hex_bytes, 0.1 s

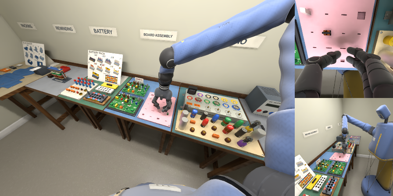R 97 530 463, 0 100 0, 93 0 -36, 15, tips 0 -20 176, 15 18 178, -15 18 178. Base. Head -7 43. Camera 1424, 0 68 73, 100 0 0

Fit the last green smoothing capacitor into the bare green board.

80389881F8137FC7E5E5C800800800800800800800800800800800800800800
